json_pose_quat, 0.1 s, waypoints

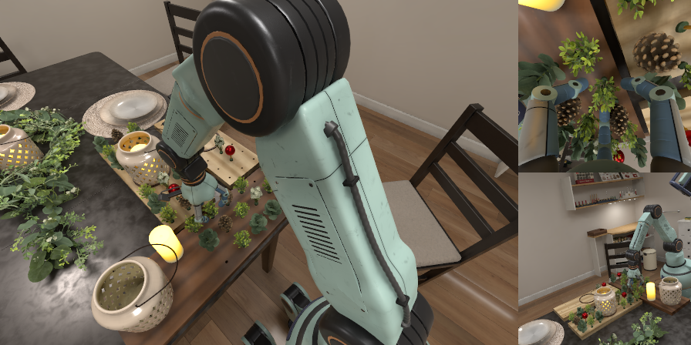R 407 22 77, -3 -7 -100, 65 -76 4, 55, tips 0 -36 147, 31 17 147, -31 18 146. Base. Head -42 50. Camera 35 158 676, 48 -43 -76, -67 -74 0
{"arm": {"position": [0.407, 0.022, 0.077], "rotation": [0.029, 0.938, 0.344, -0.025], "gripper": 0.055, "thumb": [0.000, -0.036, 0.147], "index": [0.031, 0.017, 0.147], "middle": [-0.031, 0.018, 0.146]}, "base": [0.000, 0.000, 0.000], "head": [-0.734, 0.870]}

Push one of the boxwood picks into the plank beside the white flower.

{"arm": {"position": [0.407, 0.022, 0.073], "rotation": [0.029, 0.938, 0.344, -0.024], "thumb": [0.000, -0.035, 0.147], "index": [0.030, 0.017, 0.147]}, "base": [0.000, 0.000, -0.001]}
